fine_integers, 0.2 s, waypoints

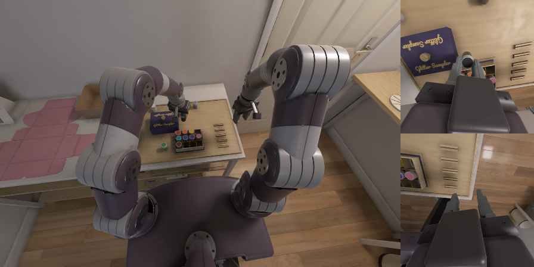R 403 -256 180, 1 1 -100, 28 -96 0, 44. L 506 19 126, 19 -7 -98, -37 -93 -1, 27. Base. Camera 9 -10 746, 51 -7 -86, -13 -99 0
40331,-25600,18028,-31063,-4370,-140,4403,50553,1870,12561,30386,-5899,3084,2692,0,0,0

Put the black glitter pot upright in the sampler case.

40365,-25606,18020,-31072,-4372,-156,4403,45891,1668,13280,31212,-660,3003,2313,9,6,2
